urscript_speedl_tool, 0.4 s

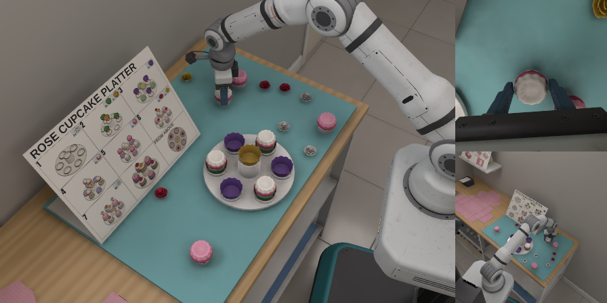R -25 1046 1004, 1 100 1, -9 -1 100, 58. Camera 1096, -1 80 60, 100 1 0

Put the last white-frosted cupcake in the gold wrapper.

speedl(in_tool([0.001, 0.000, 0.001, 0.01, 0.00, 0.00]), a=5)
rq_move(134)
